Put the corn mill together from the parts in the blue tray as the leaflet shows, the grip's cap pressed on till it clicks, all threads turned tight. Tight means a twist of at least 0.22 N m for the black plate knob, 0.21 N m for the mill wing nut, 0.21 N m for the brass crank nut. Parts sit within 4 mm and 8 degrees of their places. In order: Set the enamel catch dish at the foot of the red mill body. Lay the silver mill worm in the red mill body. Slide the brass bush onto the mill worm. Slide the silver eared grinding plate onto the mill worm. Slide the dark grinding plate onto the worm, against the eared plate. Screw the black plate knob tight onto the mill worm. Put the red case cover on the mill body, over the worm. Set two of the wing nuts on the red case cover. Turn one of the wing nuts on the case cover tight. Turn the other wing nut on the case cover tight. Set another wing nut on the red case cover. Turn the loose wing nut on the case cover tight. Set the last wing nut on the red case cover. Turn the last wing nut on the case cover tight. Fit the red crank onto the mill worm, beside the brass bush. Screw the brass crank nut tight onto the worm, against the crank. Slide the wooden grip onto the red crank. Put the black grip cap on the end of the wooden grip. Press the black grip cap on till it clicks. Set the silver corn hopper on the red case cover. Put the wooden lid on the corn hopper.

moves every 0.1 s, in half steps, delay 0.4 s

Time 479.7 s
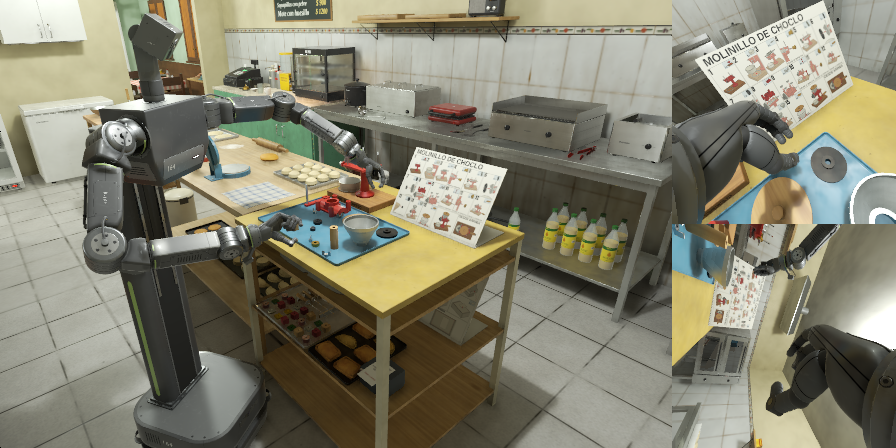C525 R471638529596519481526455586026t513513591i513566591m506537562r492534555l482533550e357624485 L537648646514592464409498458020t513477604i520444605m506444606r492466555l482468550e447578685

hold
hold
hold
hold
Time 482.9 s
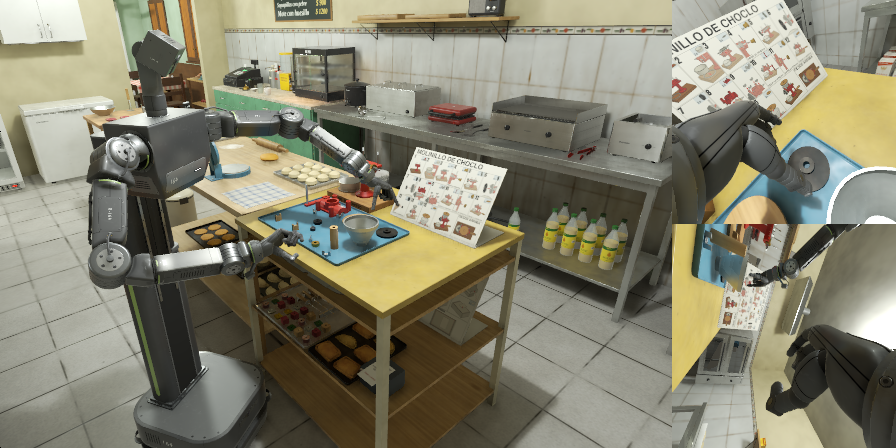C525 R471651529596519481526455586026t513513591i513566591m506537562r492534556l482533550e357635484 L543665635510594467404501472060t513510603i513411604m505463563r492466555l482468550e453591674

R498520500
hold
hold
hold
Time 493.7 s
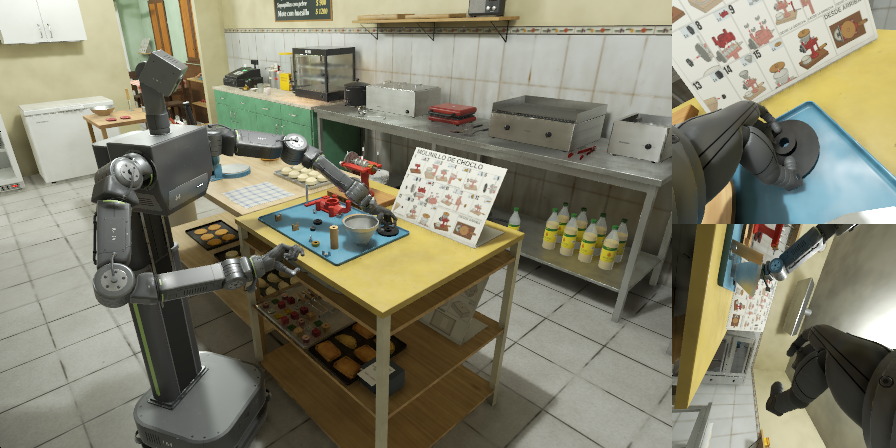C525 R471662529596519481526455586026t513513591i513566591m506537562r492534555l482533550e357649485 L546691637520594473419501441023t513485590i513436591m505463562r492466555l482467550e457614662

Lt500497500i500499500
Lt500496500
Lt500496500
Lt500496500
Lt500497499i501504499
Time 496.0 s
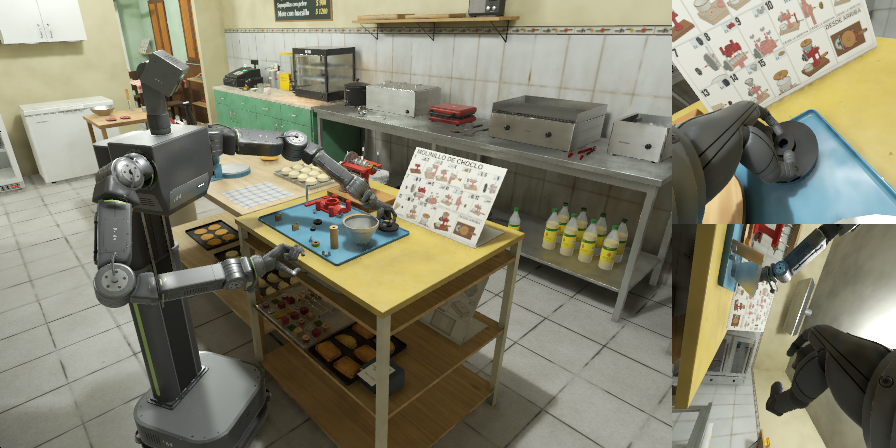C525 R471662529596519481526455586026t513513591i513566591m506537562r492534555l482533550e357649485 L546684637520594473420500440013t515478591i514442591m505463554r492466548l482466544e456611665

hold
hold
hold
L496486499
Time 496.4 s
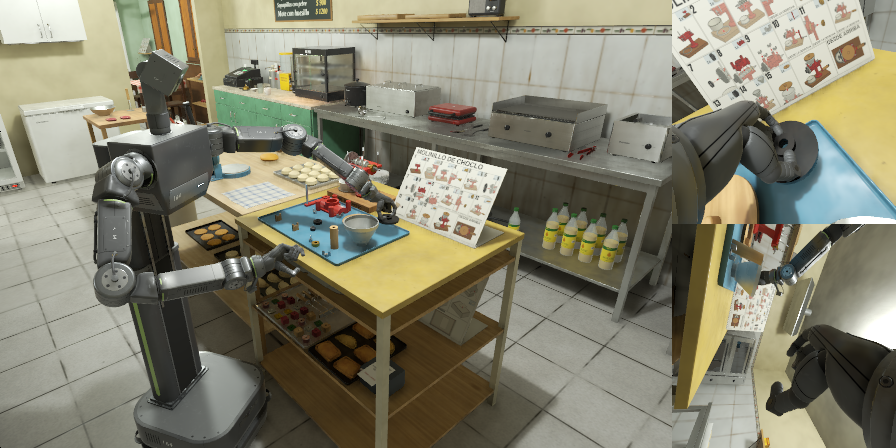C525 R471662529596519481526455586026t513513591i513566591m506537562r492534556l482533550e357648485 L546677637520594473420500440014t515478591i514442592m505462553r491465547l482465543e456606667

L496472499
L496450499
L498432500
L496434499
L496448499
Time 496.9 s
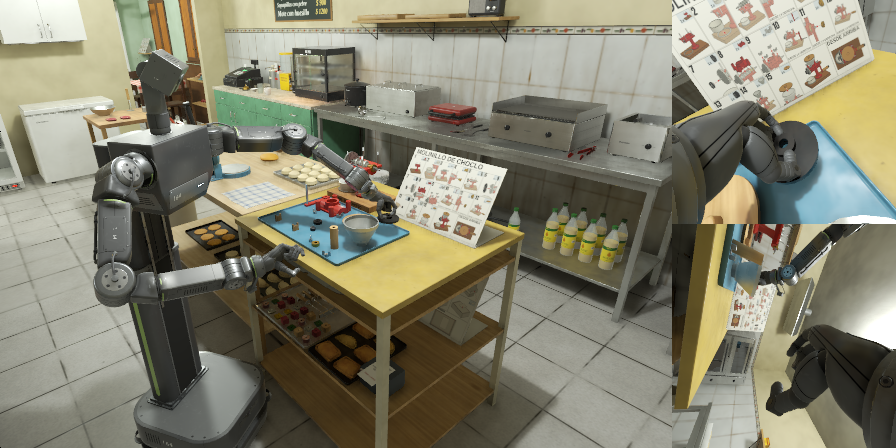C525 R471662529596519481526455586026t513513591i513566591m506537562r492534555l482533550e357648485 L546676637520594473420500441014t515478591i514442592m505462553r491464547l482465543e456605668

L496468499
hold
hold
hold
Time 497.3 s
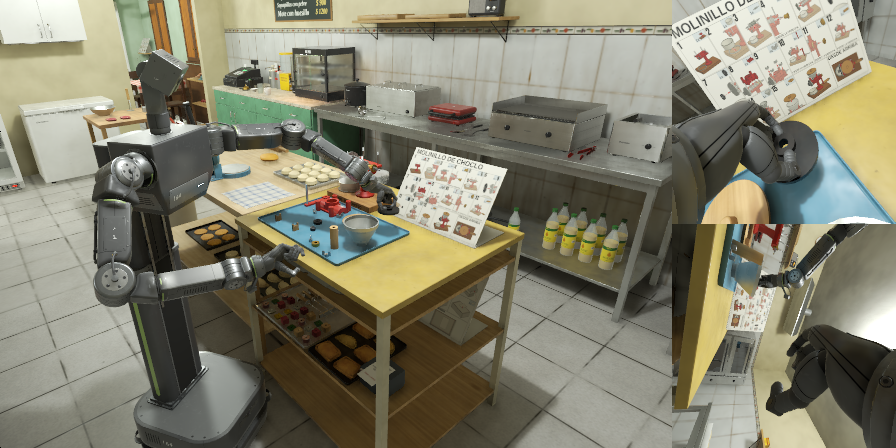C525 R471662529596519481526455586026t513513591i513566591m506537562r492534555l482533550e357648485 L546667637520594473420500440014t515478591i514442592m505462553r491464547l482465543e455601671

B499500500
B493504500
B482510500
B470517499
B459523499
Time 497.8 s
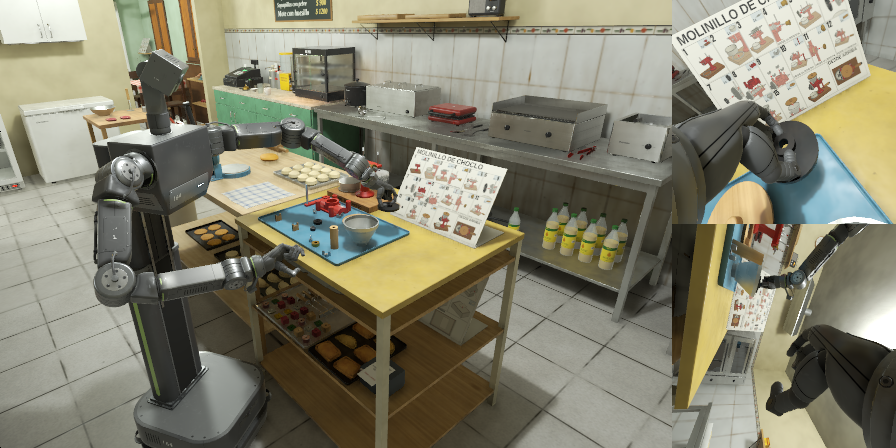C525 R471662529596519481526455586026t513513591i513566591m506537562r492534556l482533550e357648485 L546665637520594473420500440014t515478591i514442592m505462553r491464547l482465543e455600671

B452527499
B449528499
B450528498
B455525498
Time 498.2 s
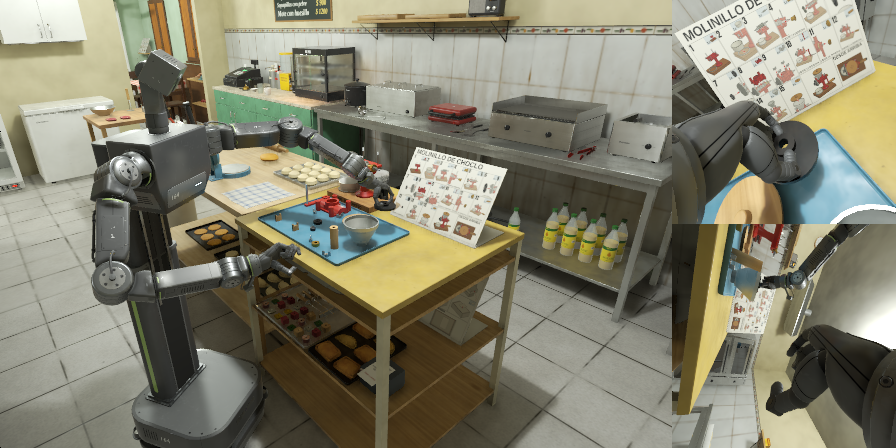C525 R467663534596520481526455585026t513513591i513566591m506537562r492534556l482533550e351648491 L541665642520594473420500441014t515478591i514442592m505462553r491464547l482465543e449600678

B462521499
B473515500
B485509500
B495504500
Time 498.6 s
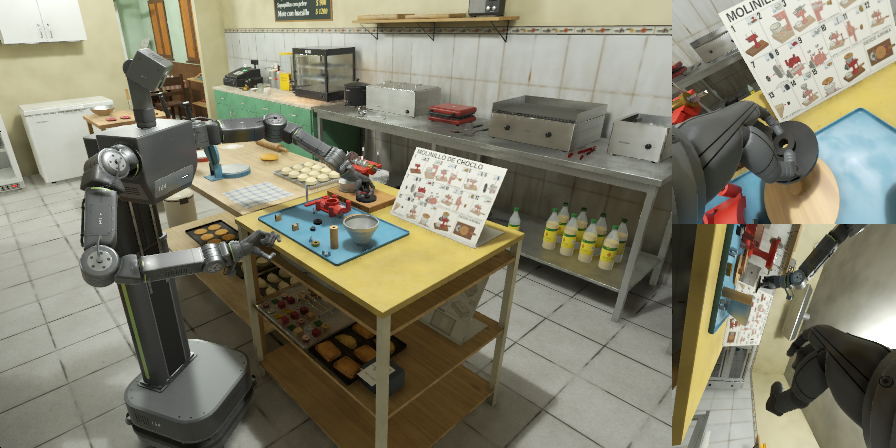C525 R449661555596519481526455586026t513513591i513566591m506537562r492534556l482533550e335648510 L525664662520594473419500441014t515478591i514442592m505462553r491464547l482465543e434600696

B497504500
B497505500
hold
hold
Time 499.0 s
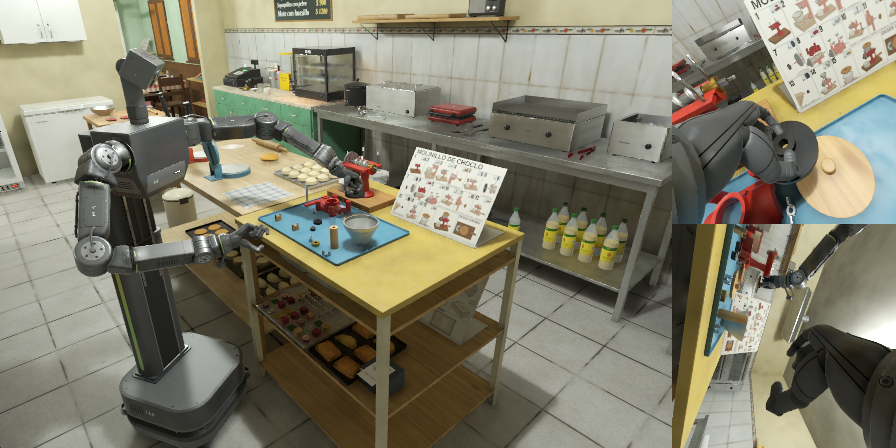C525 R440661566596519480526455586026t513513591i513566591m506537562r492534556l482533550e326648521 L515664673520594472419500441014t515478591i514442592m505462553r491464547l482465543e426600706

hold
hold
hold
hold
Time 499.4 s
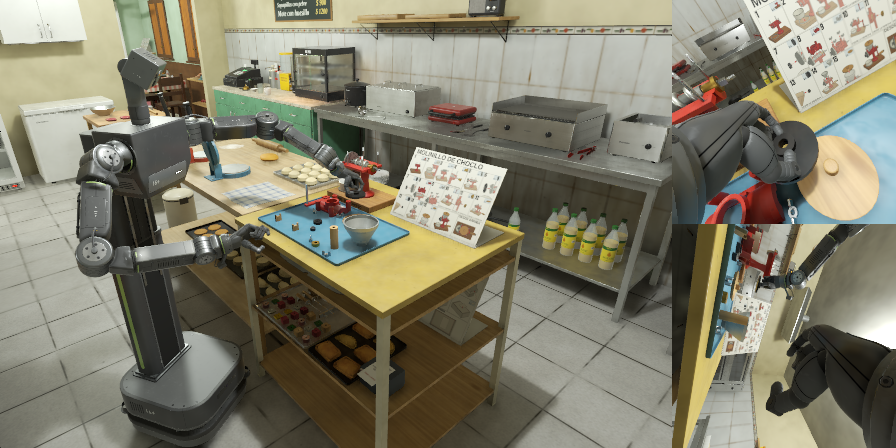C525 R441662567596520481526455585026t513513591i513566591m506537562r492534556l482533550e326648523 L516665674520594473419500441014t515478591i514442592m505462553r491464547l482465543e425600709

hold
Lt501480489
hold
hold
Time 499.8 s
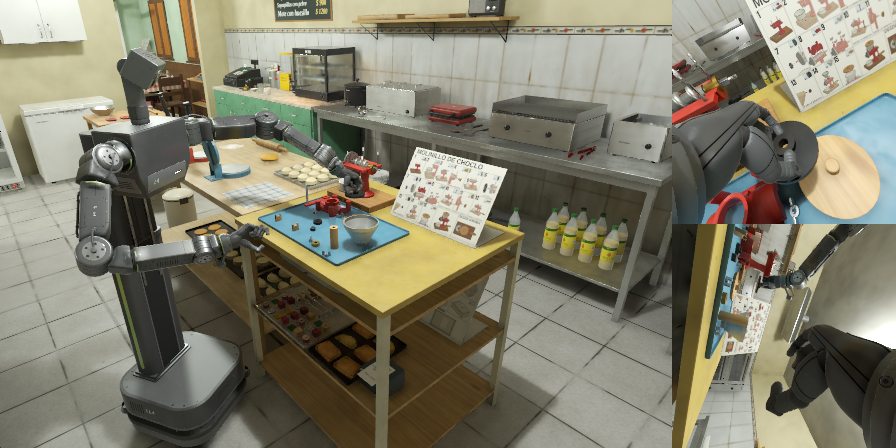C525 R440662566596519481526455585026t513513591i513566591m506537562r492534556l482533550e326648523 L516665673520594473419500441014t515478591i514442592m505462553r491464547l482465543e425600709

hold
Le498520502
Le493544507
Le493556507
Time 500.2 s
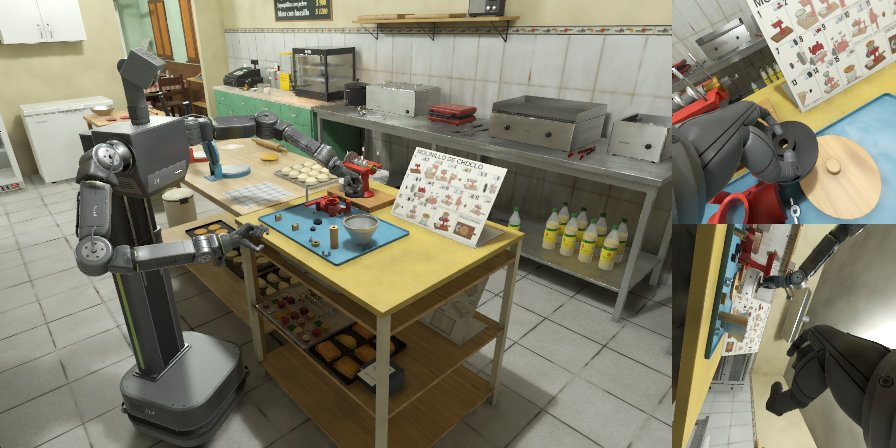C525 R440662567596519481526455585026t513513591i513566591m506537562r492534556l482533550e326648523 L516665674520594473419500441013t515478591i514442592m505462553r491464547l482465543e425600709

Le491558505
Le490562501
Le490560497
Le489562493
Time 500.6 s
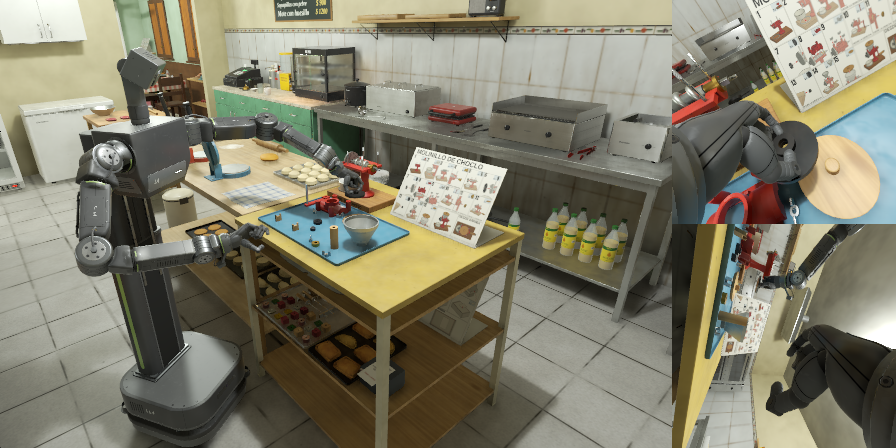C525 R440662567596519481526455585026t513513591i513566591m506537562r492534555l482533550e326648523 L516665673520594473419500441013t515478591i514442592m505462553r491464547l482465543e425603709

Le489560489
Le488562482
Le489562476
Le487562472
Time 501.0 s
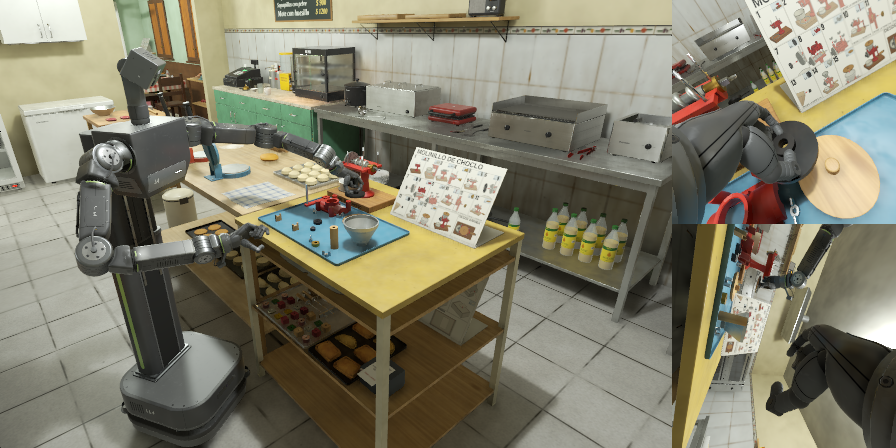C525 R440662567596519481526455585026t513513591i513566591m506537562r492534556l482533550e326648523 L516665674519594473419500441013t515478591i514442592m505462553r491464547l482465543e422615710

L496496500e488562464
Le489562458
Le488560450
Le490550452
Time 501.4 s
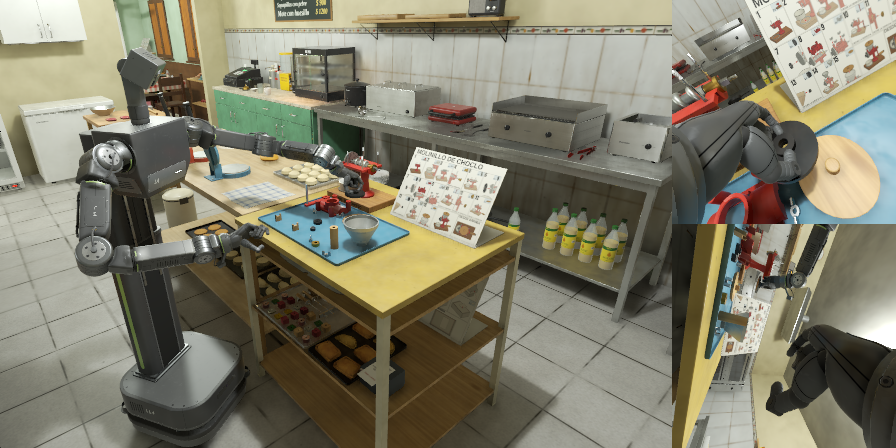C525 R440662567596519481526455585026t513513591i513566591m506537562r492534556l482533550e326648523 L516665674520594473419500441013t515478591i514442592m505462553r491464547l482465543e420622709

hold
hold
hold
hold
